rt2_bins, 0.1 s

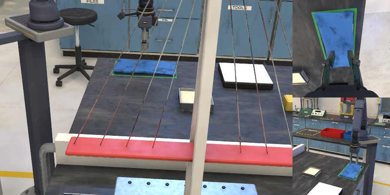R 339 292 908, 0 1 -100, -68 73 1, 37. Camera 1433 -734 1467, -64 61 -46, 68 74 3

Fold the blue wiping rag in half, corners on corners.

0 123 122 138 127 128 129 54
